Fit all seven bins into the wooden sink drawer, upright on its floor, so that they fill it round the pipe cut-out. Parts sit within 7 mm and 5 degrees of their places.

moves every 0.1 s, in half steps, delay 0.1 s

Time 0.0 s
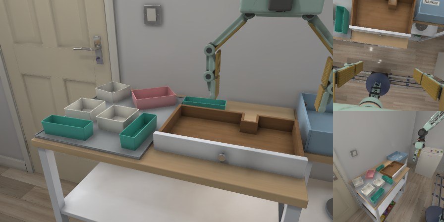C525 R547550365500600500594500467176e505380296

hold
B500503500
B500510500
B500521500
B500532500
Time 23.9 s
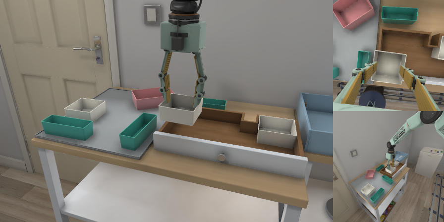C525 R515583450499600501593501464094e460430370

R601500461498500498500
R601498459498498498500
R601498459
R599498458
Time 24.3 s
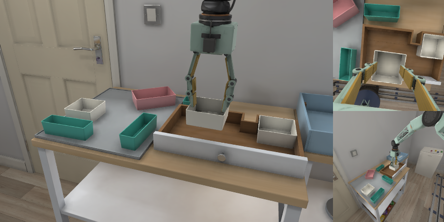C525 R536582441499600500594501465094e472434364

R601500461
R601502459
R601500459500498498500
R599500460
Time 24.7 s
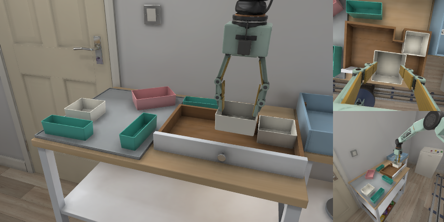C525 R557582432499600500594501465094e484440359

R598500462
R590500463
R579502468
R556512478
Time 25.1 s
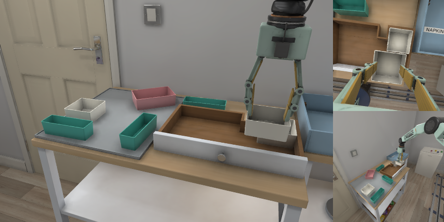C525 R577582424498600500594502466094e496448354

R536524485
R518526494
R506520499
R500510502
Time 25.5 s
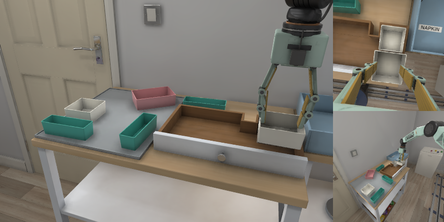C525 R584587422499600500594501466094e501454352

hold
R500500500
hold
hold
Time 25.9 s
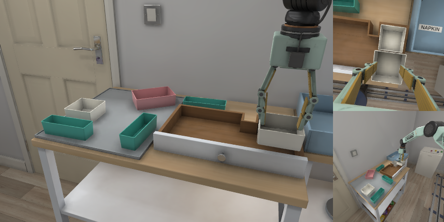C525 R584588422500600500594500466094e501455352

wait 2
R500508500
R498518500
R500530500
R500536500
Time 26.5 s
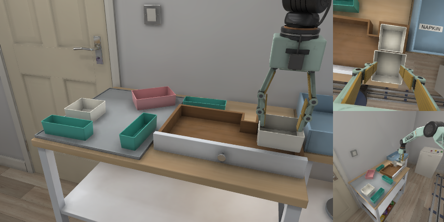C525 R584590422500600500594500466094e502455353

R500540500
R498542500
R500540500
R500536500
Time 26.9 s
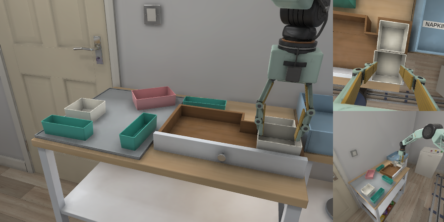C525 R584598422499600500594501466094e503460354

R500528500
R500520500
R500510500
hold
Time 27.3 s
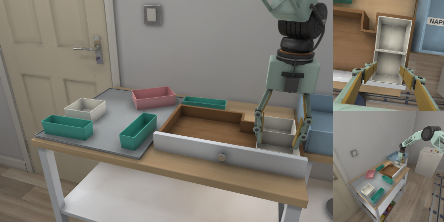C525 R584604422500600500594500466094e504464355

hold
R500500500500500500490
R500500500498500500490
R500500500498500500490
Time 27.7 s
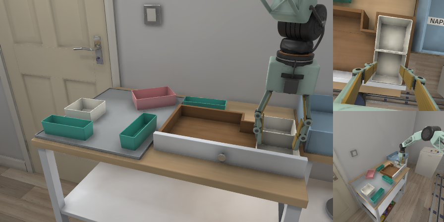C525 R584604422500600500594500466093e504464355

R500500500500500500481
hold
hold
hold
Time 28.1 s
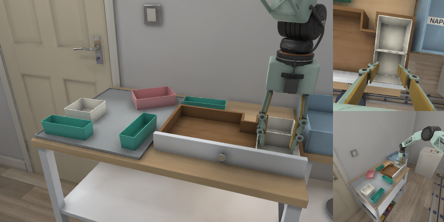C525 R584604422500600500594500466071e504464355

hold
R500488500
R500472502
R494446507
R484432515500502500500
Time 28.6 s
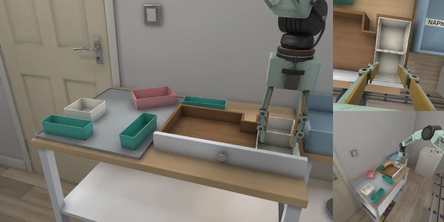C525 R584600422500600500594500466071e504462355

R460444540502510498500
R438468566505518495500
R425492582504520493500
R423496581504520493500
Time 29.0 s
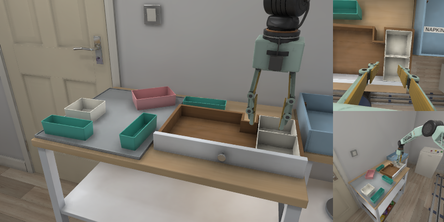C525 R574591432503600503591499458071e497453357

R425498582505520495500
R425500582507520495500
R424498584507520495500
R423498581508520493500
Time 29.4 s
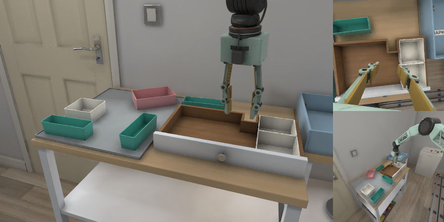C525 R558590449508600505583496445071e485450366

R425500582508518493500
R425498582508518493500
R425500582507520495500
R423500581507520495500
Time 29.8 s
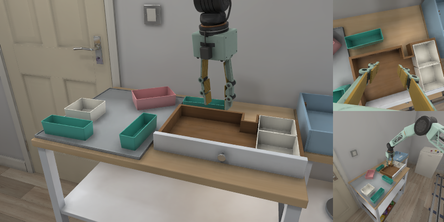C525 R543590467514599508574495433071e473448375

R423498581507518495500
R425498582508518493500
R425500582508520493500
R422498583508520493500
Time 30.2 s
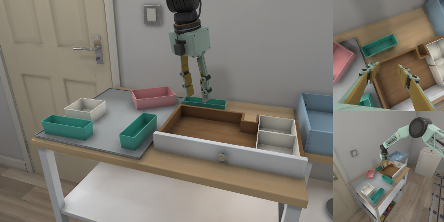C525 R526590484519598509563495423071e461451384

R424498584508518493500
R425500582508518493500
R425500582508520493500
R425500582508520493500
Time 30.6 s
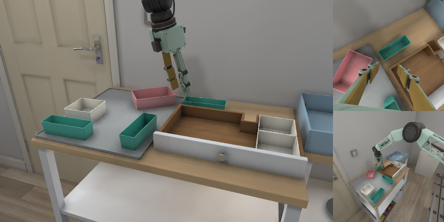C525 R510590501525596510551496414071e448456394

R425500582508518493500
R425500582508518493500
R430500577508518493500
R438504568508516493500
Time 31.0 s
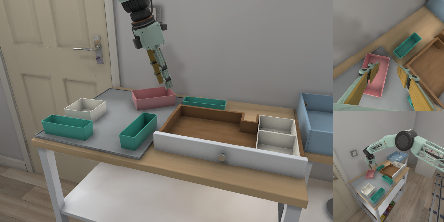C525 R494589518530595510537498407071e436467403

R456514550507512495500
R470526532505506497500
R488530516
R497526505502500498500
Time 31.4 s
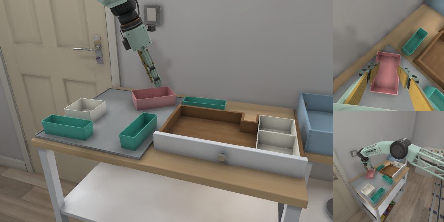C525 R486593528534594510530499405071e428480410

R502512500
hold
hold
hold
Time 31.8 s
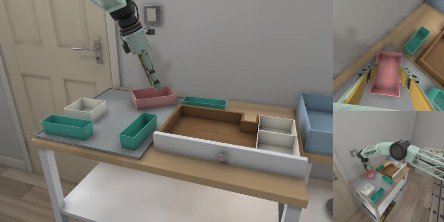C525 R486595528535593510530500404071e428482410

R500510500
R500520500
R500532502
R500536502
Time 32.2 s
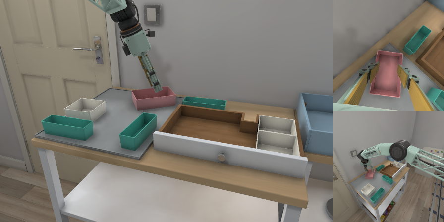C525 R486598528534593511530500405071e428482410

R500530502
R502518500500500500524
R500506500
R500504500
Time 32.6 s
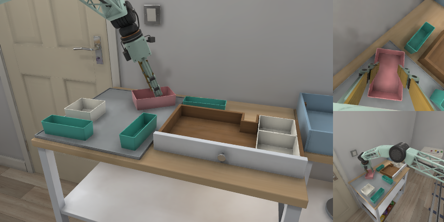C525 R486603529534593510530500404072e428487412

hold
hold
hold
R500496500
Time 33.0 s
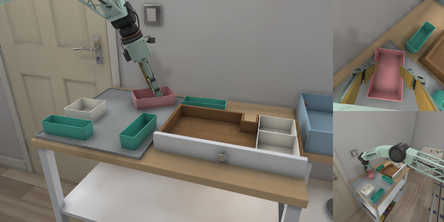C525 R486604529534593510530500404094e428487412

R500488500
R500474500
R500450500
R500430498
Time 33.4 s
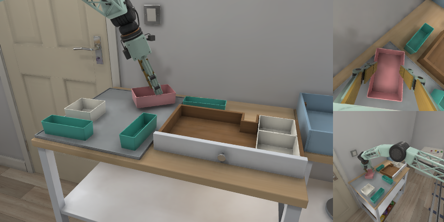C525 R486600529534593510530500405094e428485411

R511414486500496500500
R525416469500490500500
R549442443500484500500
R564474422500478502500
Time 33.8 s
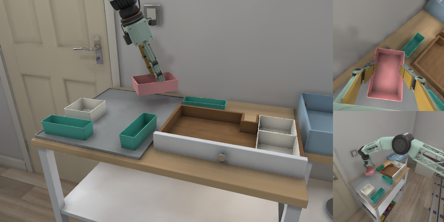C525 R489584524535593513535500406094e429471407

R572496414500474502500
R573496412498474502500
R573496412498474502500
R574498414497474503500
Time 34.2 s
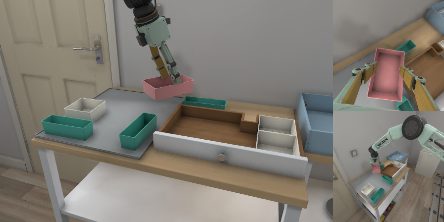C525 R504582506532593520552500414094e439450394

R575498412497476503500
R573496412496476501500
R573498412496476501500
R572498414498476502500
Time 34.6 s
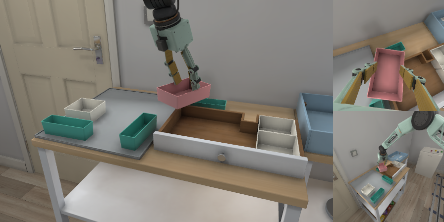C525 R520582488527593525567500426094e450438382

R574498414498474502500
R572498414498474502500
R573498412498474500500
R573498412498474500500
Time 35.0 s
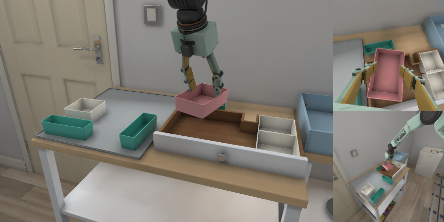C525 R535582470522593530580500440094e462431369

R573498412498474502500
R572498414498476502500
R567500419498476500500
R559502429498478500500
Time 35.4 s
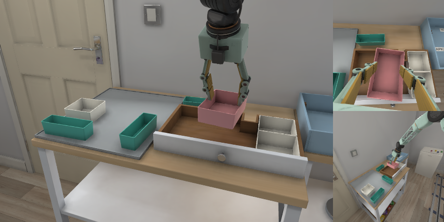C525 R550582451516593533590500456094e474428357

R545510446498484500500
R530522466498490500500
R514526483
R506522493
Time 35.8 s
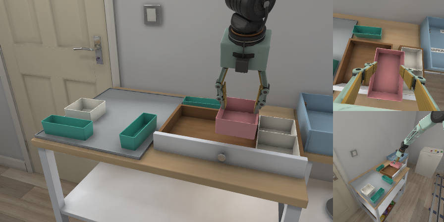C525 R558585441512593534594500466094e483429350

R500510498
hold
R500502500
hold
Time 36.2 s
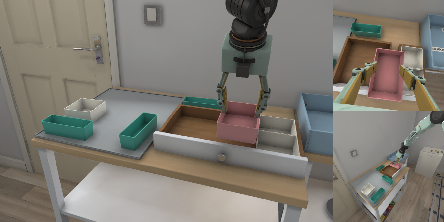C525 R559587441512593534594500466094e484430350

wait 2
R500498500
hold
R500504500
R500512500
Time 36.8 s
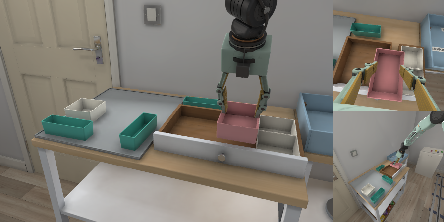C525 R559587441512593534594500466094e484430351

R500524500
R500534500
R500540500
R500540500
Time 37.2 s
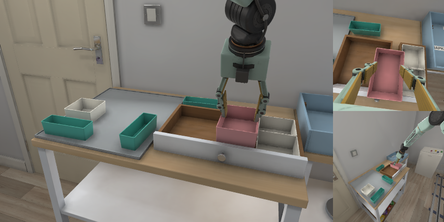C525 R559592441512593534594500466094e486433352

R500538500
R500538500
R500532500
R500520500
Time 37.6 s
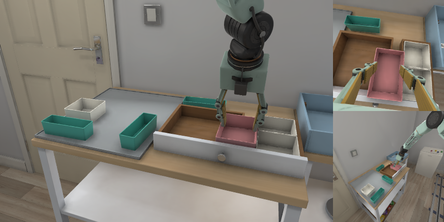C525 R559601441512593534594500466094e488438354

R500512500
hold
hold
R498500500500500500490
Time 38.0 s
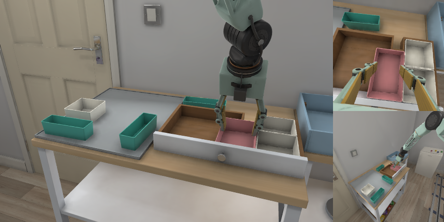C525 R559604441512593534594500466094e489440355

R500500500500500500490
R500500500500500500490
R500500500500500500490
R500500500500500500486
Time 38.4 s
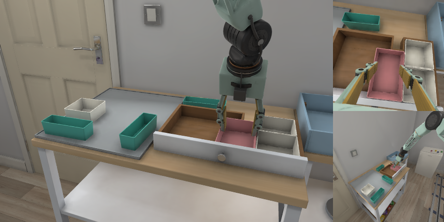C525 R559604441512593534594500466085e489440355

hold
hold
hold
R500498500
R500488500
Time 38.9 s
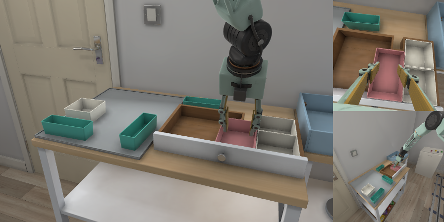C525 R559604441512593534594500466071e489440355

R498474500
R496450507
R493436521
R486448552498498502500
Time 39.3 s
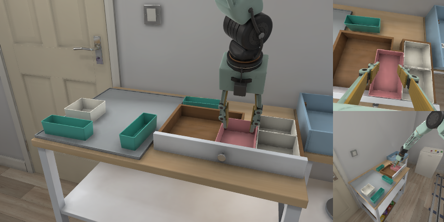C525 R558598441513593534594500466071e487437354

R478476583498496502540
R471502604498498502540
R468506608498498500540
R470504608498498500540
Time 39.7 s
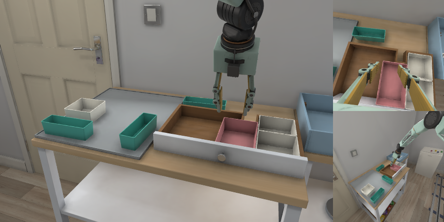C525 R554592456511594532595500467078e482439360

R470508608500498500537
R471506604502498500500
R470504606502496498500
R470508606
